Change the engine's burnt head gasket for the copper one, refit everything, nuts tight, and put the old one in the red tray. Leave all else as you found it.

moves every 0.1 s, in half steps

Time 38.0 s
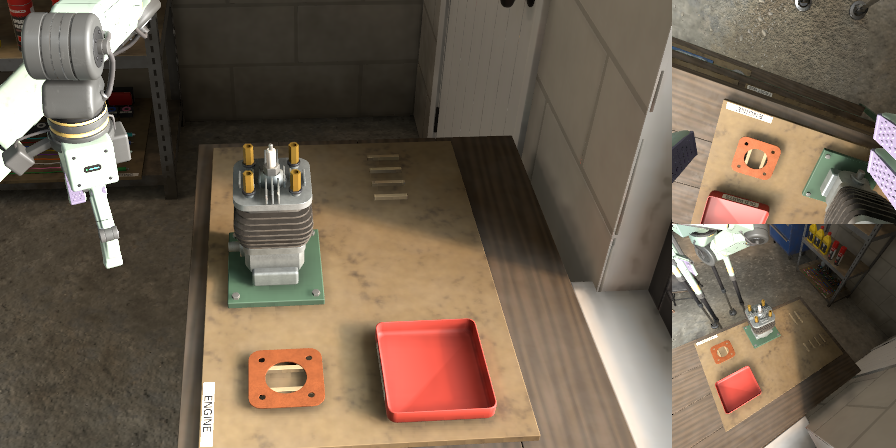C539 R432672455501600500460500592120e426641540

hold
B503502495
B509507483
B518513467
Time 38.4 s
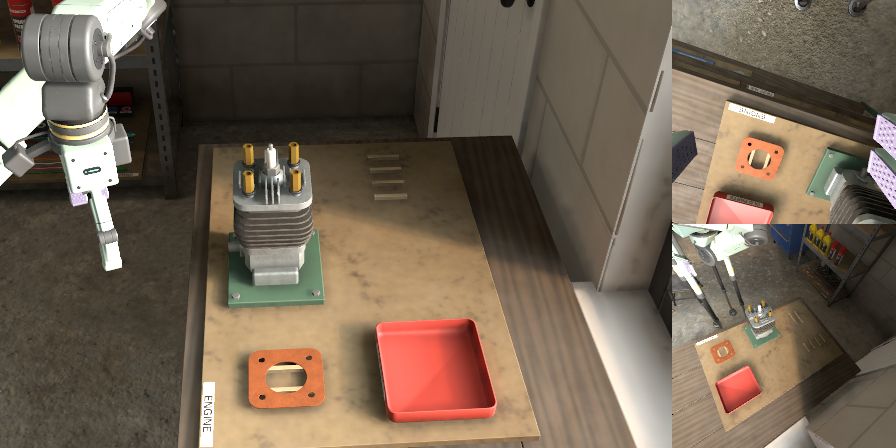C539 R433672453501600500463500593120e429641539

B526519452
B531523442
B534525437
B534524437
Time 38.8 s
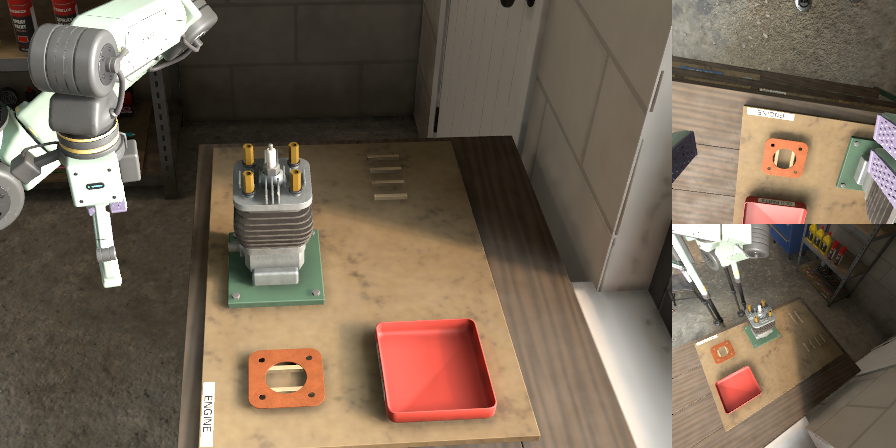C539 R437672447501600500480500598120e447641532

B531521444
B526518452
B518513466
B508507483
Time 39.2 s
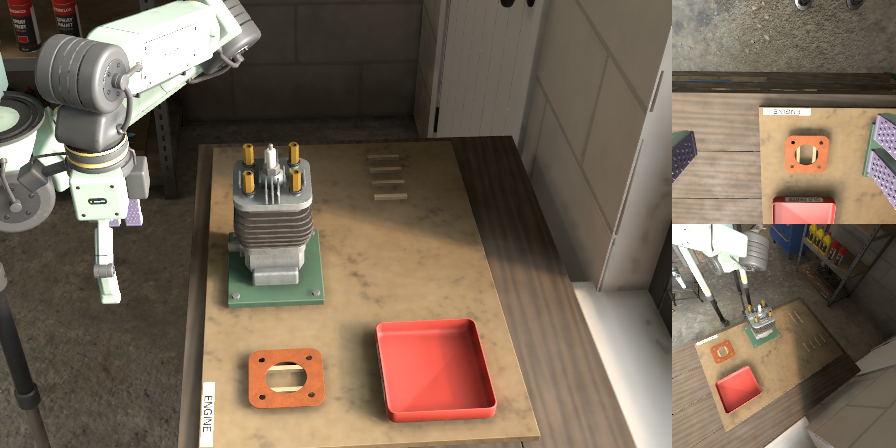C539 R440672442500600500493500600120e462641524

hold
hold
hold
hold
hold
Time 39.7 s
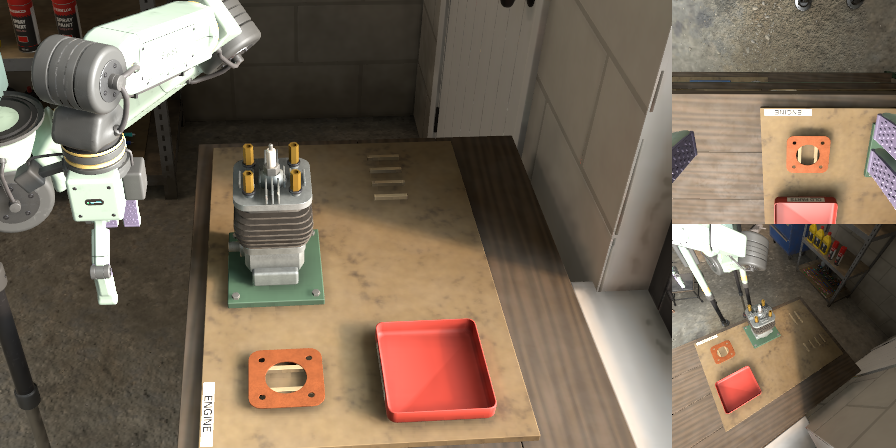C539 R439672441501600500493500600120e462641523

hold
R508500520500500500460
R517500546500500500460
R527498574500500500460
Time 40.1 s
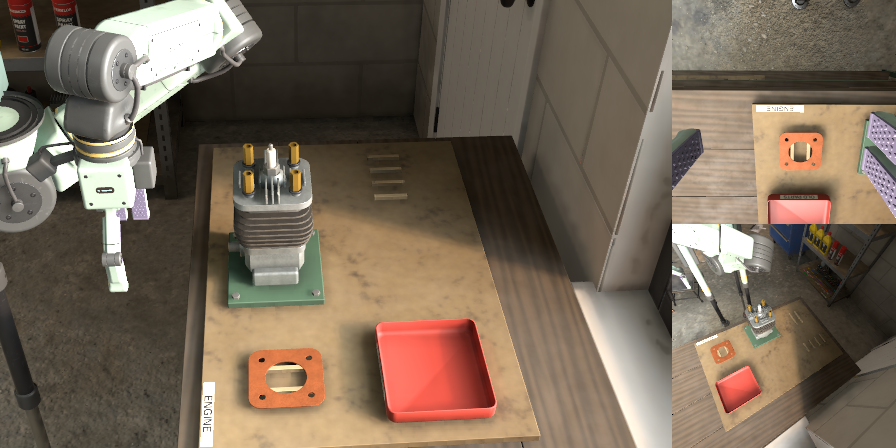C539 R442672448501600500493500600110e462643528

R535498596500500502460
R541498610500500502460e467536606
R543498615500500500460e435514619
R541498614502500500460e421506613
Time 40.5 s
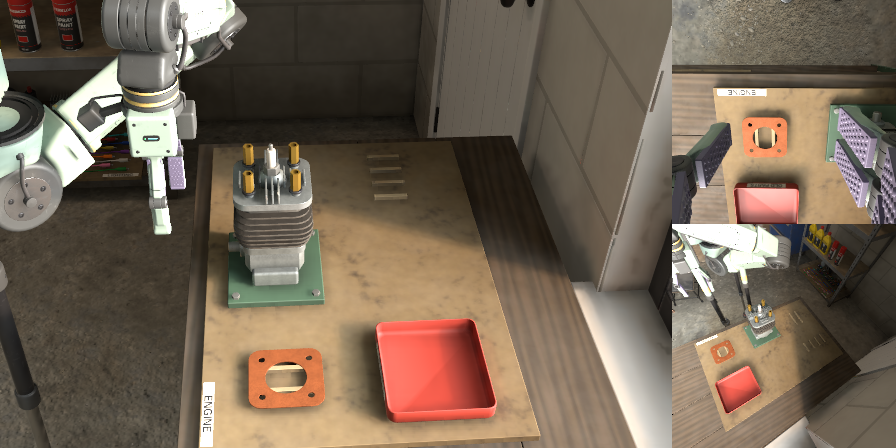C539 R450671472500600499493501600074e455651550

R541498614502500500460e403498607
R543498615502500500460e395496595
R541496614502500500460e391490579
R543496613e395490563
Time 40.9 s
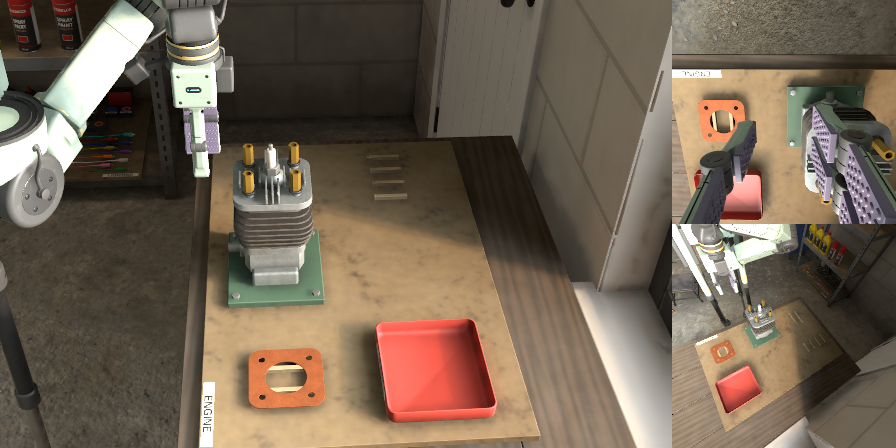C539 R458671494499600499493501600043e433651571

R543498615502500498500e403496549
R541500612e414496535
R539498602e428492523
R531498578e446488513
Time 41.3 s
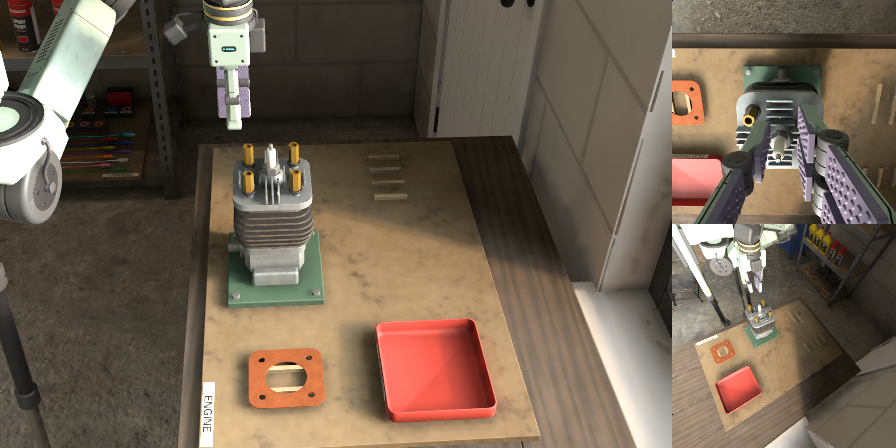C539 R468671521500600499493501600021e414650580

R521500550e470494506
R512500526e488498502
R504500508
hold
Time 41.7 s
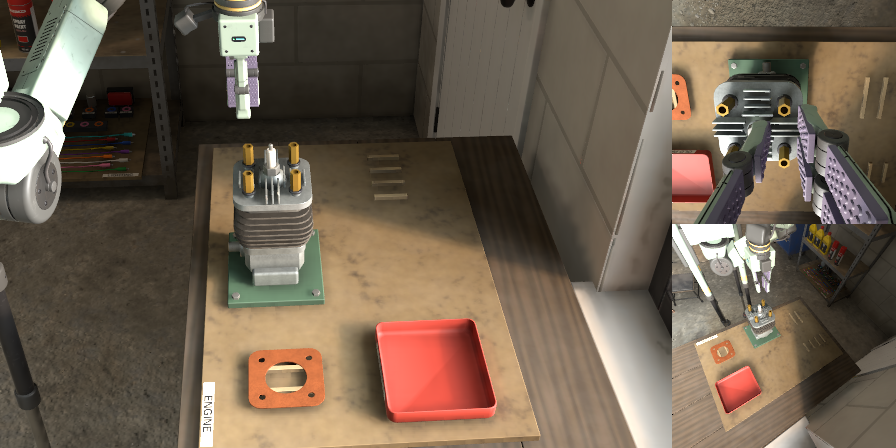C539 R470671526500600500493500600021e410650580

hold
hold
R504516500
R506534502
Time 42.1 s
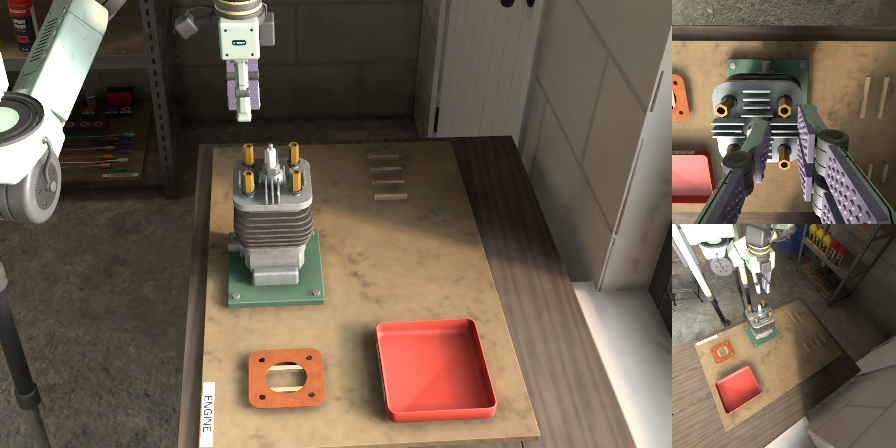C539 R470673526500600500493500600021e410650581

R504552502
R502562502
R500556500
R500544498e492516510
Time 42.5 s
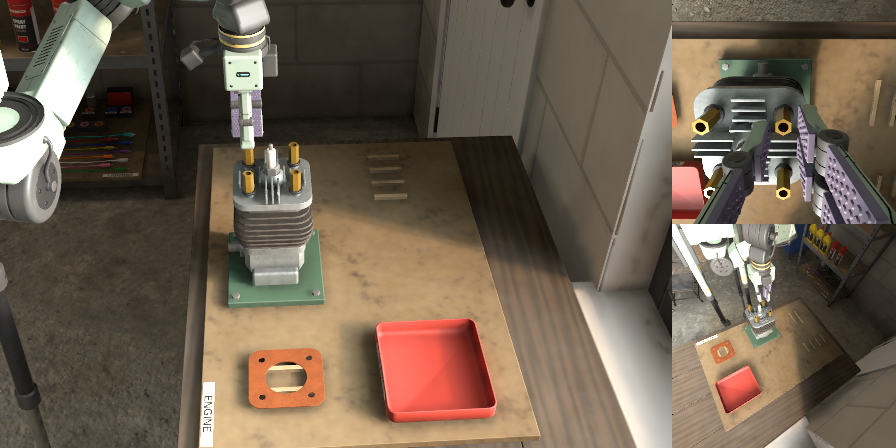C539 R471685526500600500494500600021e410657584

R500534500e486504506
R500526500e486496502
R500516500e490498502
hold
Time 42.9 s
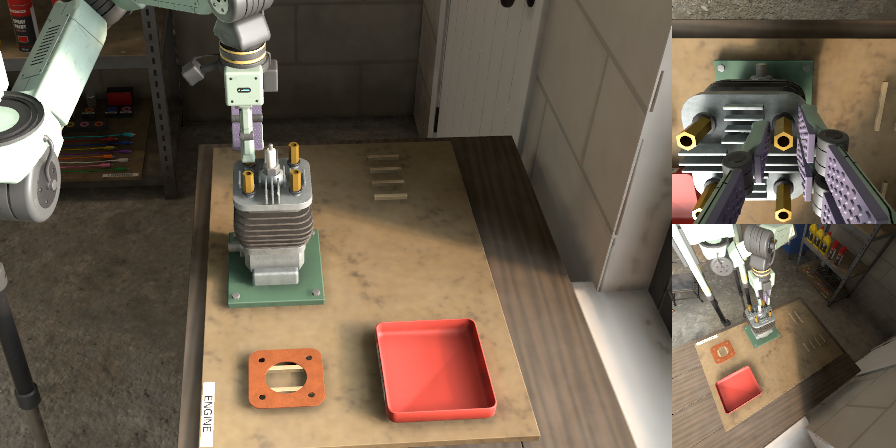C539 R471690526500600500493500600021e408657584

hold
hold
R500498500500498500479
hold
R500500500
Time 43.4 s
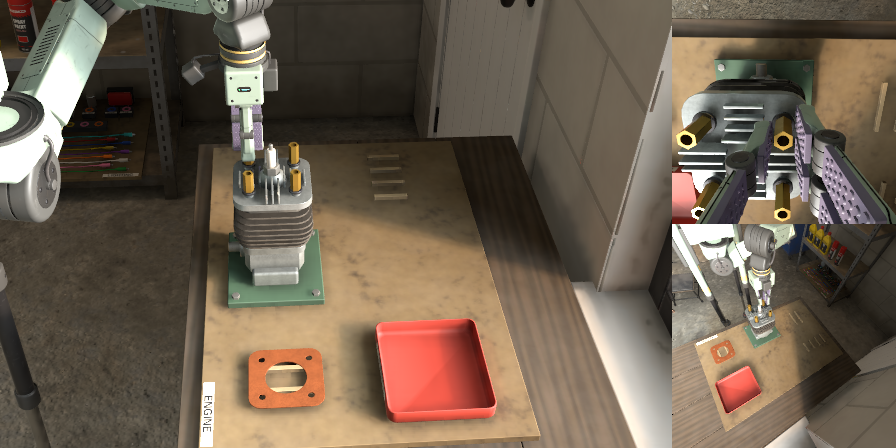C539 R471690526500600500493500600014e407657584

hold
hold
hold
R500500500500474500500
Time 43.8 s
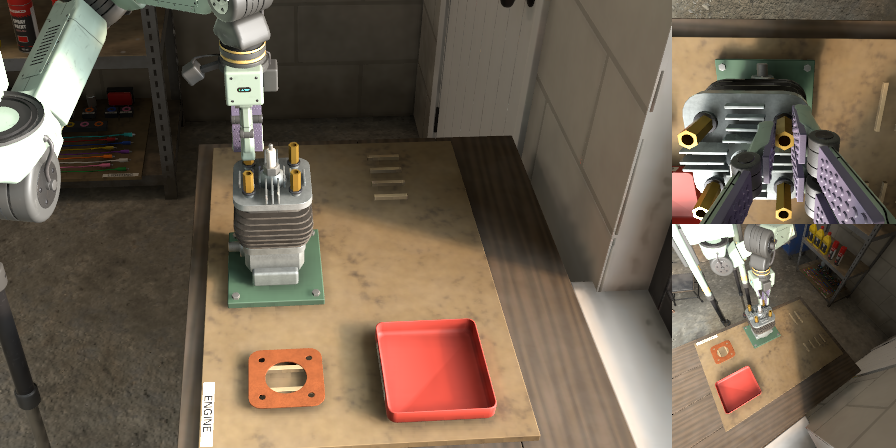C539 R471690526500600500493500600012e407657584

R500500500500430500500
R500500502500398500500e476464488
R500500502500388502500e490486496
R500500502500384502500e500500500
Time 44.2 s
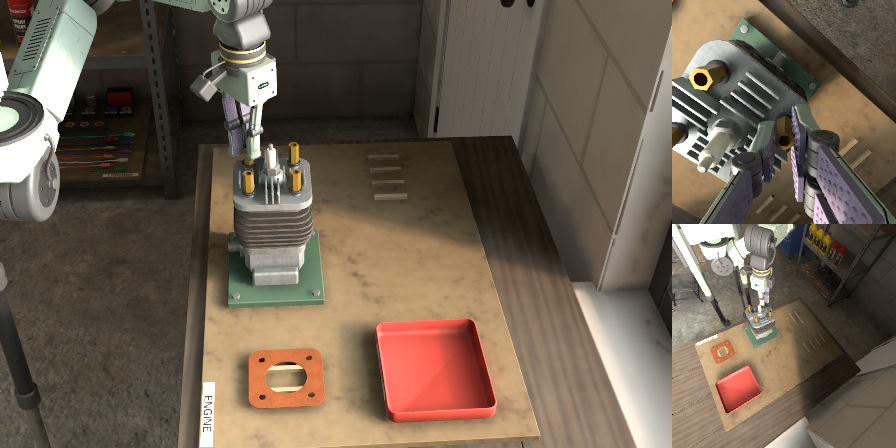C539 R471690526500600500425500566011e404651583

R500500500500386502500e498494498
R500500500500386502500e496494498
R498500500500388502500e502502500
R498500500500388502500e506508502
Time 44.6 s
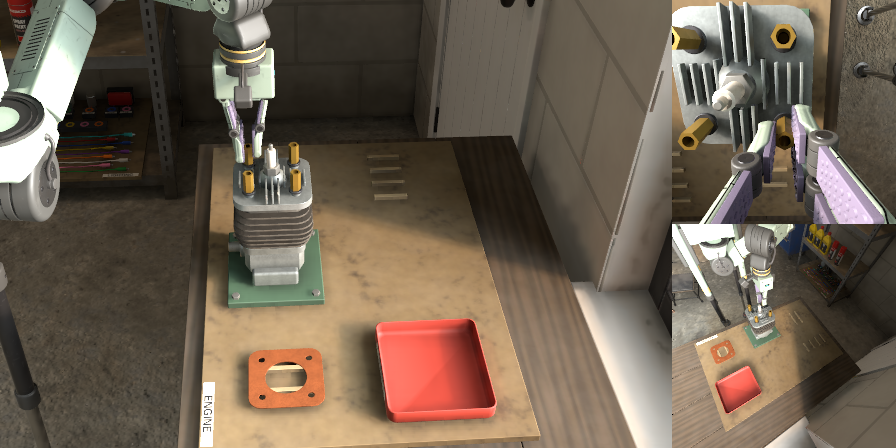C539 R471690526500600500400500495011e403651583

R498500500500388502500e502500500
R500500500500386502500e498494498
R500500500500386502500e500496498
R500500500500386502500e504502500
